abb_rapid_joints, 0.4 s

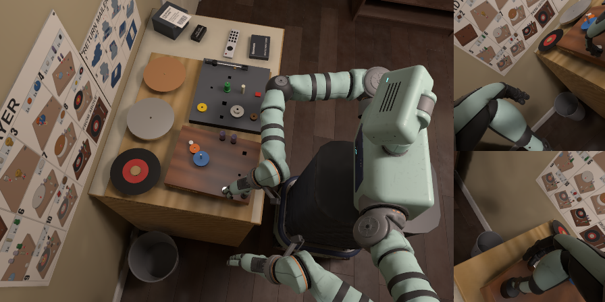R joints 101 15 -70 93 85 -107 116, 485 146 87, -2 0 -100, 96 26 -2, 31, tips 14 17 106, 20 60 105, 5 61 105. L joints 51 132 -33 133 112 -50 55, 430 359 191, 0 0 -100, -100 0 0, 81, tips 13 10 103, 18 -89 104, 3 -90 105. Torso joints 148. Base. Camera 522 422 1095, 2 -39 -92, -99 -16 4
T_ROB_R: MoveAbsJ [101.4,15.4,-69.5,92.6,85.0,-107.5,115.8], vmax, fine, tool0;
T_ROB_R: g_MoveTo 30.7;
T_ROB_R: Set_thumb [13.8,17.3,105.5];
T_ROB_R: Set_index [19.9,60.4,105.1];
T_ROB_R: Set_middle [5.2,60.8,105.1];
T_ROB_L: MoveAbsJ [51.1,131.8,-32.9,132.6,112.1,-49.9,54.8], vmax, fine, tool0;
T_ROB_L: g_MoveTo 80.6;
T_ROB_L: Set_thumb [12.7,10.3,103.3];
T_ROB_L: Set_index [17.8,-89.0,104.3];
T_ROB_L: Set_middle [3.4,-89.5,105.2];
Set_torso [148.3];
Set_base [0.0,0.0,0.0];

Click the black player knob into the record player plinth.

T_ROB_R: MoveAbsJ [102.5,16.3,-70.8,98.1,86.5,-110.7,122.1], vmax, fine, tool0;
T_ROB_R: g_MoveTo 31.1;
T_ROB_R: Set_thumb [14.1,17.6,105.0];
T_ROB_R: Set_index [19.9,59.6,105.0];
T_ROB_L: MoveAbsJ [51.6,132.5,-33.2,133.0,112.4,-49.6,54.6], vmax, fine, tool0;
Set_base [0.1,0.1,0.0];
